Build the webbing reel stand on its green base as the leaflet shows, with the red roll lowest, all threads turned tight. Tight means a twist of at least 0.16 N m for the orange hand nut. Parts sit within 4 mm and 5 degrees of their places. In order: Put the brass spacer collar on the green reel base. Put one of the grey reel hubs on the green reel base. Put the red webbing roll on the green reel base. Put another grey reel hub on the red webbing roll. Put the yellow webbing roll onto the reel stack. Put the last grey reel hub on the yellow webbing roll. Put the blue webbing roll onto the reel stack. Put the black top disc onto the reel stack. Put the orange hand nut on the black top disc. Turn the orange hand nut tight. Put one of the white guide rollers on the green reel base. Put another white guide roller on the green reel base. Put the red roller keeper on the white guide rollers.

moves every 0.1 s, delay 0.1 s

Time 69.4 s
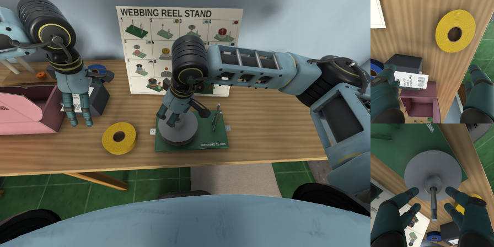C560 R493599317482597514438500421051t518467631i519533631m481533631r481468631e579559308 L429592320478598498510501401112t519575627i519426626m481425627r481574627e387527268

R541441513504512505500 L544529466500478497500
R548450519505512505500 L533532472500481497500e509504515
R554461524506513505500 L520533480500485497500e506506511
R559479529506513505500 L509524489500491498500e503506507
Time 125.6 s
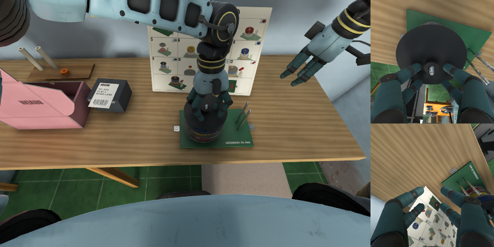C560 R580578335486598511435500424031t519477631i519523631m481523631r481476631e622553267 L517592312506597476597499523040t518528631i519472631m481472631r481528631e452511289

R495520498498484497500 L481471513503505501500t500495499i500507499m500507499r500493499
R494526498498480496500 L466471518504506501500t500499500i500501500m500501500r500499500
R493529498498478496500 L453477522505507501500t500493498i500510498m500510498r500490498e471488495
R493530498498477495500 L445483524505507501500t500501500i500499500m500498500r500502500e467489494
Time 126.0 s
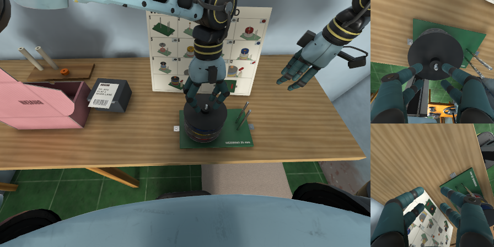C560 R579584335488599508447500415031t519477631i519523631m481523631r481476631e621554268 L513584316504598479598500519034t518525631i519475631m481475631r481525631e448508287

R493530498498477495500 L442488524505507501500e467492495
R494530498499476495500 L443490524505507501500i500496501m500496501r500504501
R493530498499476495500 L450491521505507501500
R493530497499476495500 L459493517504506501500
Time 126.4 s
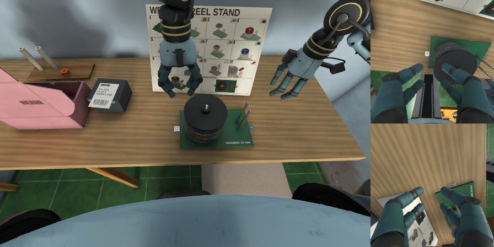C560 R577594335492600502471500404031t519477631i519523631m481523631r481476631e621557270 L495580325503599484599499511034t518526631i519475630m481475630r481525631e437505285

R493530497500477495500 L474495510
R494530497500477495500
R495527497501480496500
R495521498501483496500
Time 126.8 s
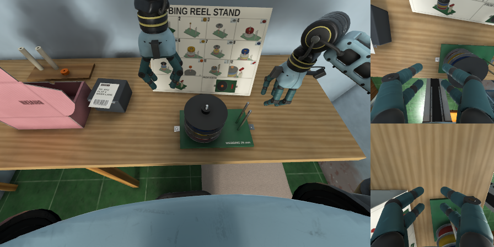C560 R576604334497600500498499400031t519477631i519523631m481523631r481476631e620560272 L485578330501599487600499505036t518526631i519474631m481474631r481526631e431505284

R496513498501489497500
R497506499
hold
hold
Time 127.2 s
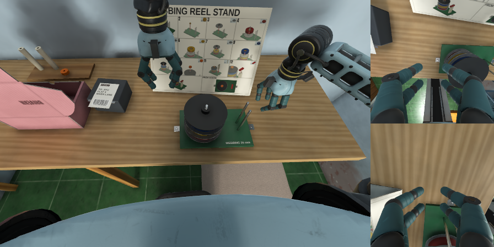C560 R574610334501600500513500401031t519477631i519523631m481523631r481476631e619562272 L484578330501599487600500505036t518526631i519474631m481474631r481526631e431505284

hold
hold
R499497499 L498497499
R499493499e499494501 L498494499e502494500
R499488499e499488501 L499488499e502488500
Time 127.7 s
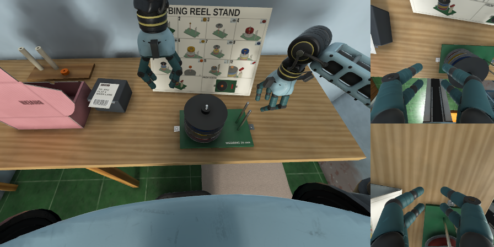C560 R574610334501600500514500401031t519477631i519523631m481523631r481476631e619562272 L484577330501599487600500505036t518526631i519474631m481474631r481526631e431505284

R500483499e500482501 L499483499e502482501
R500478499e499478501 L499479498e501479501
R499473499e499476501 L499474498e501476501
R499468499e499474502 L499469499e501474500
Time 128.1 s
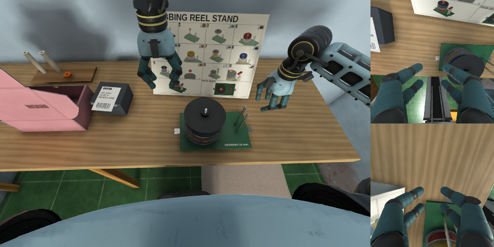C560 R575610334501600500514500401031t519477631i519523631m481523631r481476631e619562272 L484578330501599487600500505036t518526631i519474631m481474631r481526631e431505284

R499467499e499473502 L499467499e501473500
R499468499e499473501 L499468499e501473500
R499470498e499473501 L499471499e501474501
R499472498e499474501 L499472499e501474501
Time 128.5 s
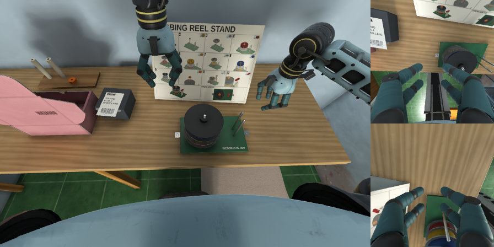C560 R574608334501600500514500401031t519477631i519523631m481523631r481476631e619562272 L484576330501599487600500505036t518526631i519474631m481474631r481526631e431505283

R499474499e499474501 L499474499e501475502
R499473499e499474501 L499473498e501474501
R499472499e499474501 L499473498e501474501
R499472499e499474501 L499473498e501474501
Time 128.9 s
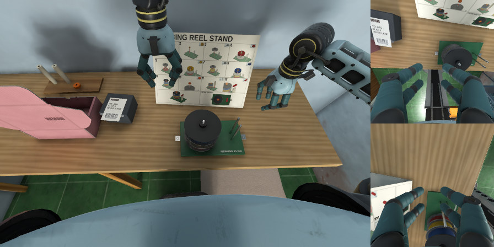C560 R574608334501600500514500401031t519477631i519523631m481523631r481476631e619562272 L484576330501599487600500505036t518526631i519474631m481474631r481526631e431505283

R499473499e499474501 L499473499e501475502
R500472499e499473501 L499472499e501474501
R500472499e499473501 L499473499e501474501
R499473499e499473501 L499473499e501474501
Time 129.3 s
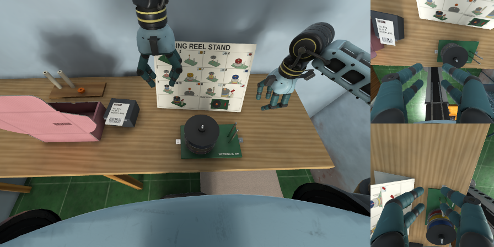C560 R574608334501600500514500401031t519477631i519523631m481523631r481476631e619562272 L484576330501599487600500505036t518526631i519474631m481474631r481526631e431505283

R499472498e499474501 L499472498e501474501
R499472498e499474501 L499473498e500474501
R499473498e499474501 L499473499e500474502
R499471499e499472501 L499471499e501473501
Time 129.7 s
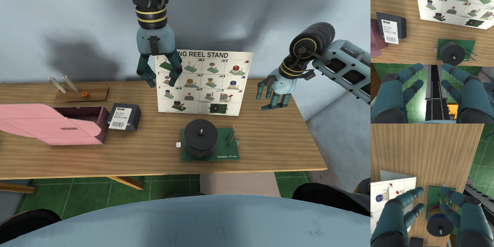C560 R574608334501600500514500401031t519477631i519523631m481523631r481476631e619562272 L484576330501599487600500505036t518526631i519474631m481474631r481526631e431505283

R499471499e499473502 L499472499e501473501
R499471499e499473502 L498472498e501473501
R499472499e499473501 L498473498e501474501
R499472499e499474501 L499473499e501474501
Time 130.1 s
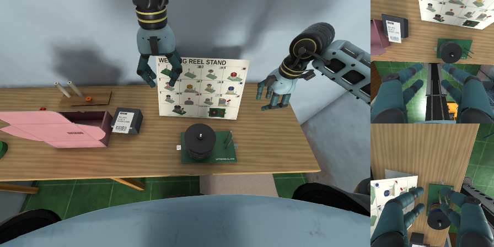C560 R574608334501600500514500401031t519477631i519523631m481523631r481476631e619562272 L484576330501599487600500505036t518526631i519474631m481474631r481526631e431505283

R499472499e499473501 L499472499e501474501
R499473498e499474501 L499473499e501474502
R499472499e499473501 L499472498e501474502
R499472498e499473501 L499472498e501474501
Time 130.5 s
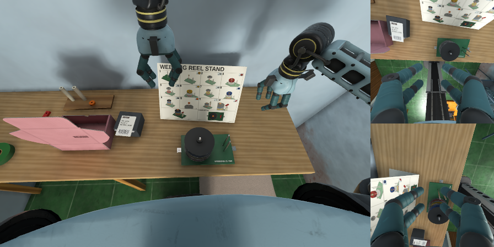C560 R574609334501600500514500401031t519477631i519523631m481523631r481476631e619562272 L484576330501599487600500505036t518526631i519474631m481474631r481526631e431505283

R499472499e499474502 L499472498e501474501
R499473498e499474501 L499473498e501475501
R499475499e499475501 L499476499e501476502
R499479499e499475501 L499480499e501477503
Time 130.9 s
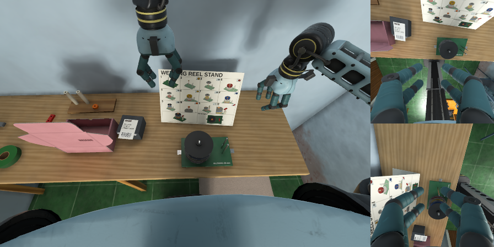C560 R574609334501600500514500401031t519477631i519523631m481523631r481476631e619562272 L484576330501599487600500505036t518526631i519474631m481474631r481526631e431505283

R499484499e499481501 L498485499e501481503
R499490499e499488501 L498490498e501488502
Le501495501
L499497498
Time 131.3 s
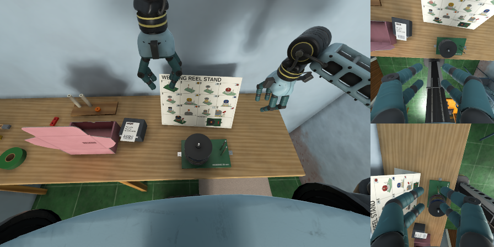C560 R574611334501600500514500401031t519477631i519523631m481523631r481476631e619562272 L484578330501599487600500505036t518526631i519474631m481474631r481526631e431504284

hold
R499498498
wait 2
B500501500
B500505500
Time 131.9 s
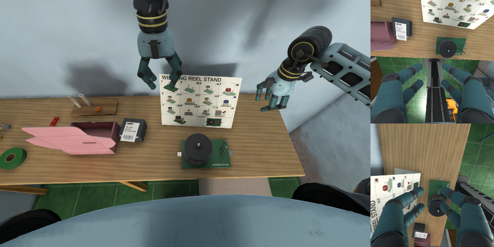C560 R574610334501600500514500401031t519477631i519523631m481523631r481476631e619561272 L484578329501599487600500505036t518526631i519474631m481474631r481526631e431504283

B501512500
B501519500
B501525500
B502531501
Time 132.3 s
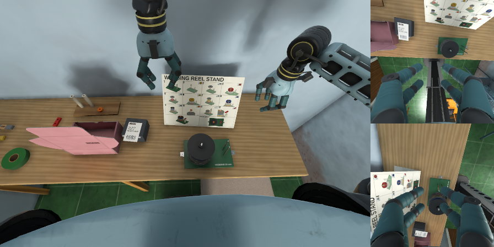C560 R573610334500600500514500401031t519477631i519523631m481523631r481476631e618561272 L483578329501599487600500505036t518526631i519474631m481474631r481526631e430504283

R497498498500500500500 B502537501
R499499499 B503542500
B503547500
B503552501
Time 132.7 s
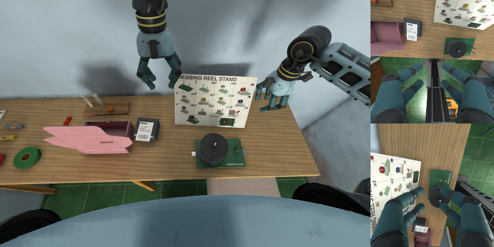C560 R574610334500600500514500401031t519477631i519523631m481523631r481476631e621562272 L484578330501599487600500505036t518526631i519474631m481474631r481526631e433504283

B503557501
B504561501
B504564501
B504567501
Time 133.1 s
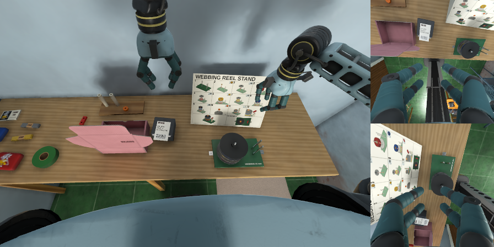C560 R574610334500600500514500401031t519477631i519523631m481523631r481476631e618562272 L484578329501599487600500505036t518526631i519474631m481474631r481526631e430504283

B504569500
B504571500
B504572501
B504572501
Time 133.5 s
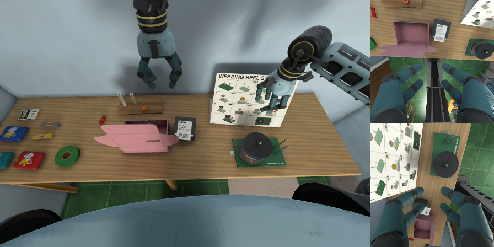C560 R574610334500600500514500401031t519477631i519523631m481523631r481476631e623561272 L484578329501599487600500505036t518526631i519474631m481474631r481526631e435504284

B504572501
B504571501
B504570501
B504568501
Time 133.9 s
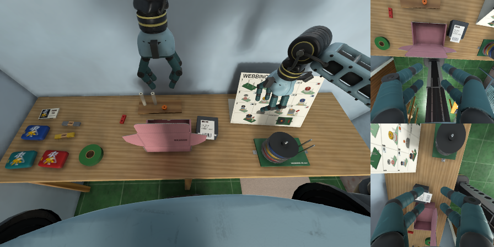C560 R575610334500600500514500401031t519477631i519523631m481523631r481476631e623561272 L484578330501599487600500505036t518526631i519474631m481474631r481526631e435504284

B504565501
B504562500
B503558500
B503554501
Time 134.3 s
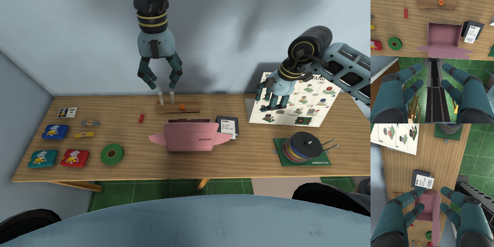C560 R575610334500600500513500401031t519477631i519523631m481523631r481476631e623561272 L485578329501599487600500505036t518526631i519474631m481474631r481526631e435504284

B503550501
B503545500
B502539500
B502533501
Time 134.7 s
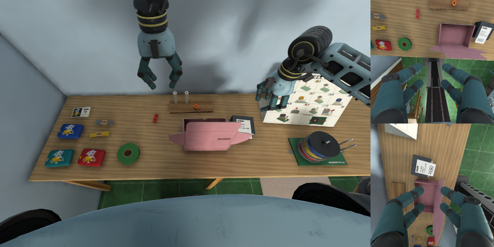C560 R575610334501600500513500401031t519477631i519523631m481523631r481476631e622561272 L485578330501599487600499505036t518526631i519474631m481474631r481526631e434504284

B502528501
B501522500
B501515500
B501508500
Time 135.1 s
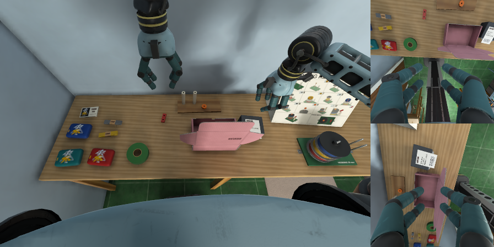C560 R575610334501600500514500401031t519477631i519523631m481523631r481476631e621561272 L485578329501599487600499505036t518526631i519474631m481474631r481526631e433504283

B502503500
B507505500
B517512500
B527519499
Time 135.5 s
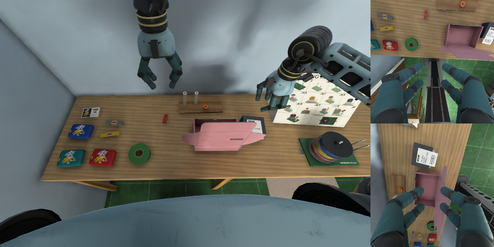C560 R574610334500600500513500401031t519477631i519523631m481523631r481476631e618562272 L484577330501599488600500505036t518526631i519474631m481474631r481526631e430504284

B536525499
B542530500
L496501503500500500500 B547534500
B549535500
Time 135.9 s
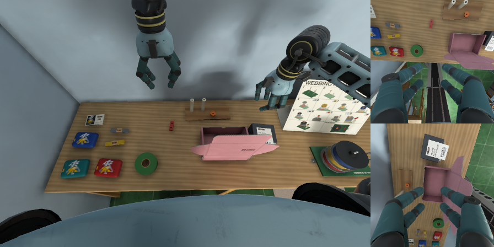C560 R574610334500600500514500401031t519477631i519523631m481523631r481476631e620562271 L483578330501599487600500505036t518526631i519474631m481474631r481526631e432504282

B550535500
B548534500
B545532500
L498499497 B540528500
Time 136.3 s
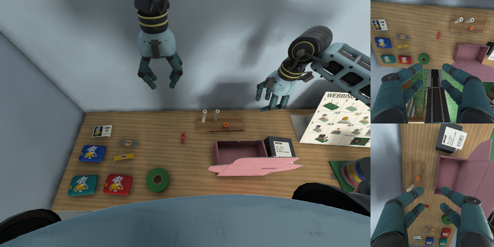C560 R575610334500600500514500401031t519477631i519523631m481523631r481476631e621561269 L485578329500599488600500505036t518526631i519474631m481474631r481526631e433504281

B533524500
B525518499
B515511499
hold
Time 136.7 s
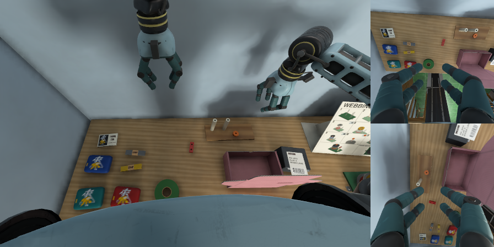C561 R575610333501600500513500401031t519477631i519523631m481523631r481476631e621561269 L485578329501599487600500505036t518526631i519474631m481474631r481526631e433503281

hold
hold
hold
hold
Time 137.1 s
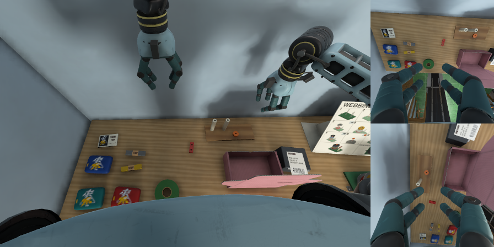C560 R574610334500600500514500401031t519477631i519523631m481523631r481476631e618561272 L484577329500599488600500505036t518526631i519474631m481474631r481526631e430504284

hold
hold
hold
hold
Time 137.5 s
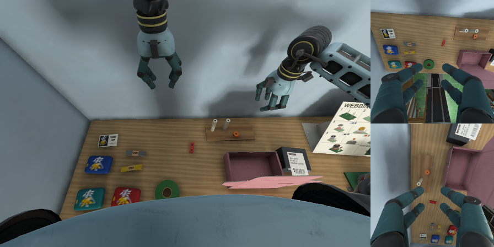C560 R574610334500600500514500401031t519477631i519523631m481523631r481476631e619561271 L484578330501599487600500505036t518526631i519474631m481474631r481526631e432504283

hold
hold
hold
R498502500
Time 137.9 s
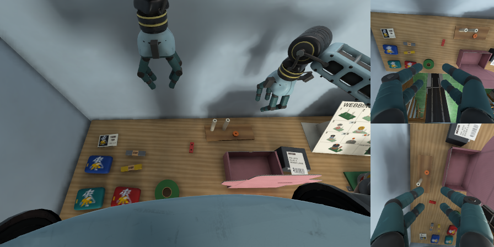C560 R574610334500600500514500401031t519477631i519523631m481523631r481476631e619561272 L484578330500599488600500505036t518526631i519474631m481474631r481526631e431504284

R499513501
R499527502
R499544504
R499556506
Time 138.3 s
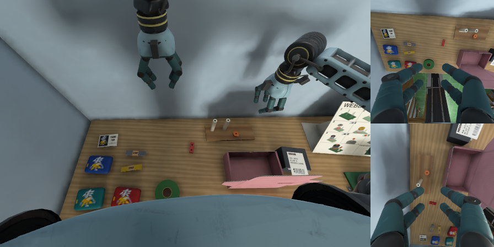C560 R575616335500600500514500401031t519477631i519523631m481523631r481476631e619562272 L484578330501599488600500505036t518526631i519474631m481474631r481526631e431504283

R499564507
R498567508
R498568508
R498568508
